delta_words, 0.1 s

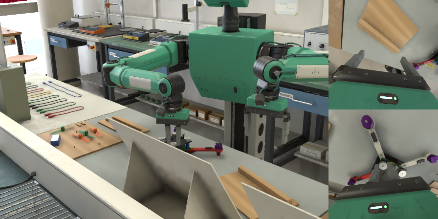R 11 602 1360, 0 100 0, -97 0 25, 24. L 294 509 1171, 0 100 0, -79 0 61, 110. Base. Camera 680, -1 33 94, 100 4 0

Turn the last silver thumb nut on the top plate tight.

R right 0 cw 29 close 5 L right 0 B500500500
